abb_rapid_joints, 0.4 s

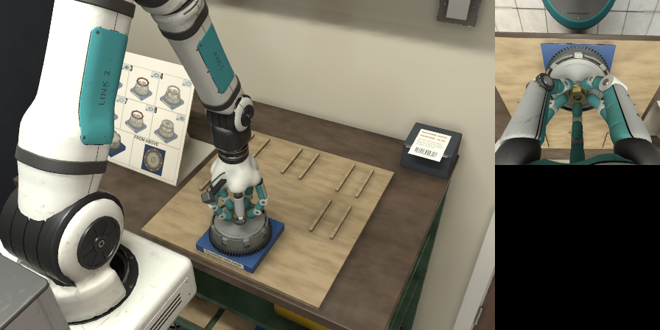R joints 0 25 132 0 24 -37, 442 0 102, 0 0 -100, 80 61 0, 33, tips 0 -24 146, 23 -8 147, 15 20 146, -15 20 147, -24 -8 146. Torso joints 786. Base. Camera -191 -444 845, 65 43 -63, 51 -86 -5
MoveAbsJ [0.1,24.5,131.6,0.0,23.9,-37.4], vmax, fine, tool0;
g_MoveTo 33.1;
Set_thumb [0.0,-24.4,146.5];
Set_index [23.2,-7.7,146.6];
Set_middle [14.6,19.9,146.2];
Set_ring [-14.8,19.7,146.8];
Set_little [-23.8,-7.8,146.2];
Set_torso [785.9];
Set_base [0.0,0.0,0.0];

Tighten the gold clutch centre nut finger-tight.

MoveAbsJ [-0.1,24.6,131.6,-0.4,23.9,-85.0], vmax, fine, tool0;
g_MoveTo 33.3;
Set_thumb [0.0,-24.4,146.9];
Set_index [23.5,-7.8,146.5];
Set_middle [14.6,19.8,146.2];
Set_ring [-14.6,20.0,146.9];
Set_little [-23.6,-7.8,146.2];
